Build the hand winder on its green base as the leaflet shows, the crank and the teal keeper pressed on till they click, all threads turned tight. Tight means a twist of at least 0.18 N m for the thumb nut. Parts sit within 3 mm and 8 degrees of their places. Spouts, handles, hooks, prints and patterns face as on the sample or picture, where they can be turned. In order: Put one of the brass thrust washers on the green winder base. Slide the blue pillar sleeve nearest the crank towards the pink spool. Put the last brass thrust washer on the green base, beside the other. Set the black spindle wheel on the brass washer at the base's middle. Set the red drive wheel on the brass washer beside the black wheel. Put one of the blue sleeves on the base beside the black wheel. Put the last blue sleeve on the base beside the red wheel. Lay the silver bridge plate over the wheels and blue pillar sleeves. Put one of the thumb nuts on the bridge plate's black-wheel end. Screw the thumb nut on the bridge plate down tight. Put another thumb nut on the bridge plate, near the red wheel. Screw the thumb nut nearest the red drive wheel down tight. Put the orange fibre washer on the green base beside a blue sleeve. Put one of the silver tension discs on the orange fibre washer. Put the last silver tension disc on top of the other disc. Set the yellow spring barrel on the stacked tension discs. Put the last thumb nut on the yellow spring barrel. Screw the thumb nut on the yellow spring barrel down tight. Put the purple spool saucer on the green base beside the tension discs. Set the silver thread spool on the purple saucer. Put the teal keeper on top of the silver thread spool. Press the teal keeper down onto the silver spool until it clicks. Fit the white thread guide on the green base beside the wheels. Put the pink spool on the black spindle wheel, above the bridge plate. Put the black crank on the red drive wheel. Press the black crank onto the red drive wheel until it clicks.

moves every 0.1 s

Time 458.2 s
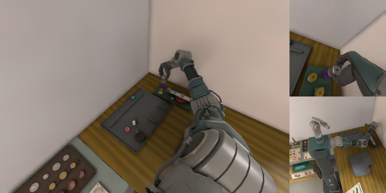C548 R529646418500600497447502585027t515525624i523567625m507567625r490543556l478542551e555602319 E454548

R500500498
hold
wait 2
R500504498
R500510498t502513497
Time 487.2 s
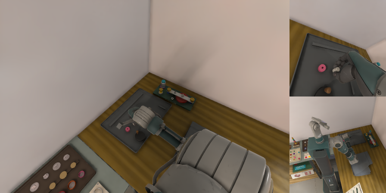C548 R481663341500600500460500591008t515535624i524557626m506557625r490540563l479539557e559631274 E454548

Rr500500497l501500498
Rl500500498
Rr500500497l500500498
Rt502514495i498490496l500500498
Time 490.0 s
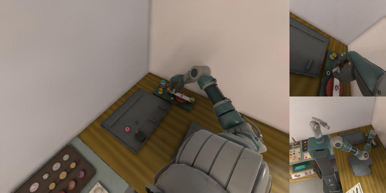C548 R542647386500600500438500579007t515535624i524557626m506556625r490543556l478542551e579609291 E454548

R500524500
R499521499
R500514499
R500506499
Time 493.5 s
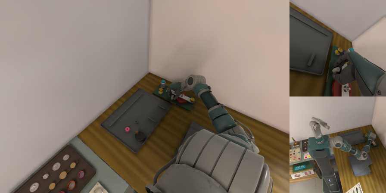C548 R542662387500600499438501579020t514529624i524564626m506564625r490542557l478541551e575613290 E454548

Ri500501499m501502500r500499504l501499504
Rr500498505l501499506
Rr500498503
Rr500499503l501499504
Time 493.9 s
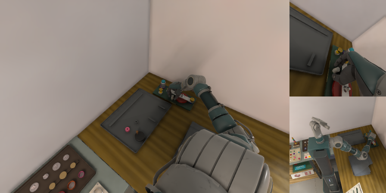C548 R542662387500600499438501579023t515528624i524565625m506566625r490540562l478540557e575613290 E454548

Rr500500502l500500502
Rl500500501
Rr500501502
hold
R499498499
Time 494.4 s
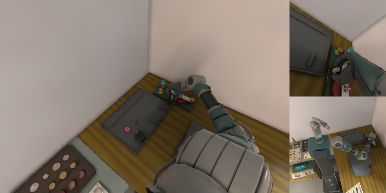C548 R542662387500600499438501579023t515528624i524565625m507566625r490540566l478539559e575613290 E454548

R499492498
R499485498t500497500i500503500m500503500
R499475498t500494500i500507500m500507500
R496466496t500494500m500506500
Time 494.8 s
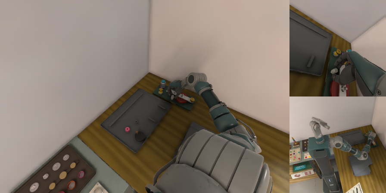C548 R542658387500600499438501579025t515527624i524567625m507567625r490540566l478539559e577611290 E454548

R485463487
R474466478
R464479471
R458492467
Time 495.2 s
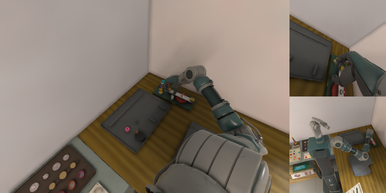C548 R532643380500600500438501579035t515522624i524572625m507572625r490540566l478539559e579610288 E454548

R456499465
R456500465
R456500465
R456500466
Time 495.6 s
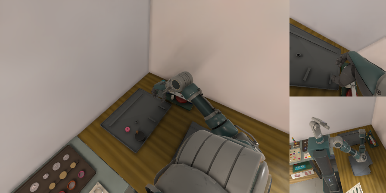C548 R514643366500600500438501579035t515522624i524572625m507572625r490540566l478539559e577615284 E454548

R456500466
R456501466
R456501465
R457501465e479516499
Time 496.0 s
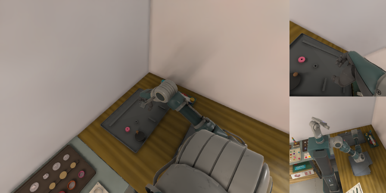C548 R496643352500600500438500579035t515522624i524572625m507572625r490540566l478539559e571620284 E454548

R459502467
R461504470
R467506474
R473508478500500500500
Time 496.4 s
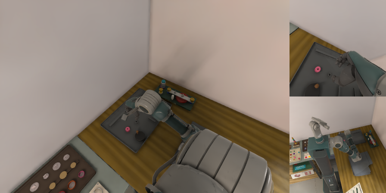C548 R481644341500600500438500579035t515522624i524572625m507572625r490540566l478539559e562627283 E454548

R480509483
R485511487
R490513491
R493516494
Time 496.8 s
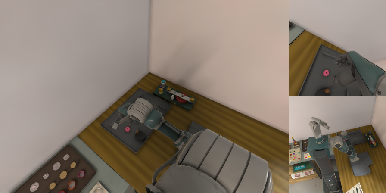C548 R473649334500600500438500579035t515522624i524572625m507572625r490540566l478539559e557630281 E454548

R496521496
R499525497
R500523499
R500518499
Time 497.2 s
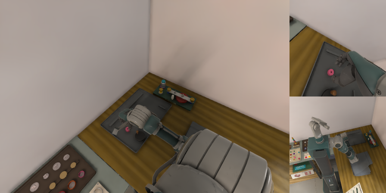C548 R472659333500600499438500579035t515522624i524572625m507572625r490540566l478539559e557631277 E454548

R500511499
hold
hold
hold
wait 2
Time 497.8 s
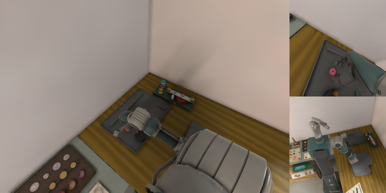C548 R472662333500600500438500579035t515522624i524572625m507572625r490540566l478539559e558631276 E454548

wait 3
R500505498
R500510498
R500512498
R500509499
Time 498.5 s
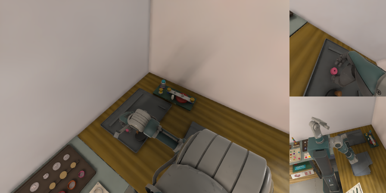C548 R472665333500600499438500579035t515522624i524572625m507572625r490540566l478539559e558631274 E454548

R500507499
R500506499
hold
R500501499
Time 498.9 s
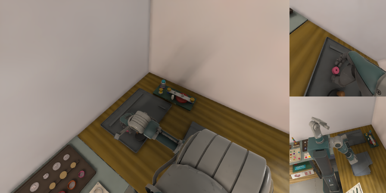C548 R472668333500600500438500579035t515522624i524572625m507572625r490540566l478539559e558632273 E454548

hold
hold
hold
R500501499
R500502499
hold
hold
hold
hold
Rt500499500
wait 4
R500500499t500502500i500499500m500497500
Rt500504500i500496500m500495500
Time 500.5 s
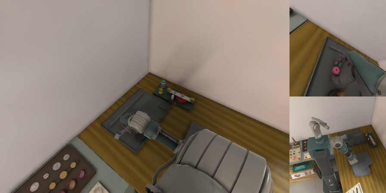C548 R472668333500600499438501579035t515522624i524572625m507572625r490540566l478539559e558632274 E454548

Rt500504500
Rt500505500i500496500m500495500
Rt500505500i500496500m500495500
R499500499t500505500m500495500
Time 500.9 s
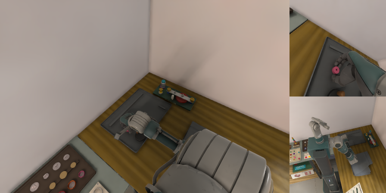C548 R472668333500600499438501579027t515524625i524567625m507565625r490540566l478539559e558632274 E454548

Rt500505500i500496500m500495500
Rt500506500i500496501m500495500
Rt500506500m500495500
Rt500507499i500495500m500497500
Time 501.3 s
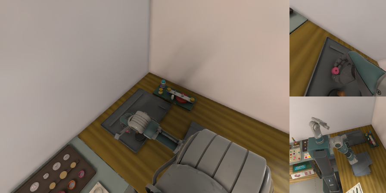C548 R472668333500600499438501579020t515526625i524563626m507560626r490540566l478539559e558632274 E454548

Rt500502499i500493499m500500499
Ri500493499
Rt501509498i499498499m500496498
Rt501514497i499497499m499494499r500500498l501500498
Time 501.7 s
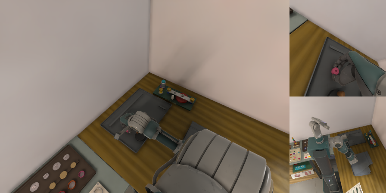C548 R472668333500600500438500579019t514526625i525559626m507560625r490540566l478539559e558632273 E454548

Rt502518496i498496498m499493498r500500497
Rl501500497
Ri499494498r500500497
Rt501515496r500500497l500500498
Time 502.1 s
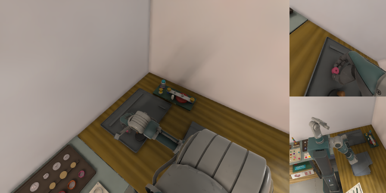C548 R472668333500600500438500579017t515528625i524561626m506559625r490540563l479540556e558632274 E454548

Rl500500498
R500499499r500500497l500500498
R500494499
R500486499r500501497l500501498
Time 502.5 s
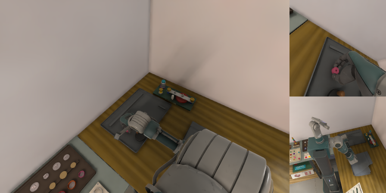C548 R472667333500600499438501579016t515528625i524560626m506559625r490540560l479540554e558632273 E454548

R499474499
R500463500
R505455504501502500500m500493497r500501498l500501498
R513454509500504500500
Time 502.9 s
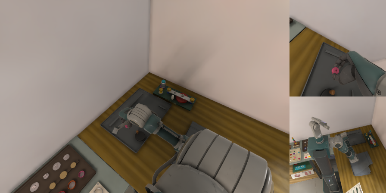C548 R473653334500600500439500579016t515528625i524560626m506559625r490541558l478541552e557631278 E454548

R524465519500508500500
R534480528500511500500
R540491533500513500500r499502499
R542497535500514500500
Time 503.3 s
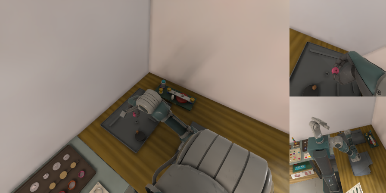C548 R485643345500600500451500587016t515528625i524560626m506559625r490542556l478541551e561627282 E454548

R542499536500514500500
R542499535500514500500
R542499535501514500500
R542499535501514499500
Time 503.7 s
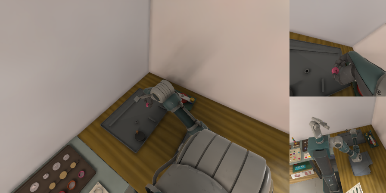C548 R503643360499600500470500595016t515528625i524560626m506559625r489543556l478541551e565625282 E454548

R542499535500514499500
R542498536500513500500
R542499536501513500500
R542499535501514500500
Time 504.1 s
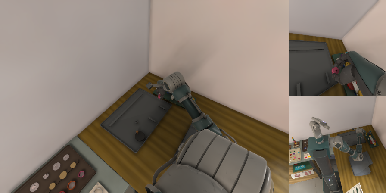C548 R519643374499600499486501599016t515528625i524560626m506559625r489543556l478541551e566623286 E454548

R541500534501514500500
R539500533501513499500
R535500529501511499500
R529502524500510500500
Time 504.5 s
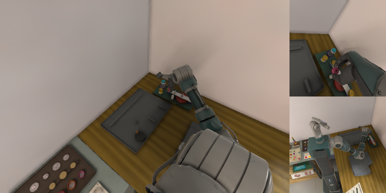C548 R538644389500600500508500600016t515528625i524560626m506559625r489543556l478541551e566620292 E454548

R523503518500508500500
R517505514501506499500
R513507510501504499500
R509510506501503500500t500514496i498494498m500492496
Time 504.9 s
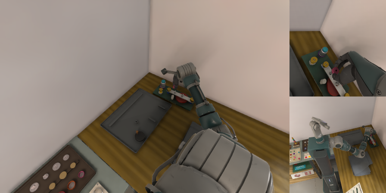C548 R546646396500600500517500599016t515528625i524560626m506559625r489543556l478541551e565618295 E454548

R504514502
R501515500500501500500
R500510499
hold
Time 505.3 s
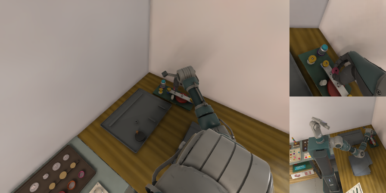C548 R547652397500600500519500598017t515528625i524560625m507559625r489543556l478541551e564619295 E454548

hold
hold
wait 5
R501503498
R502507498
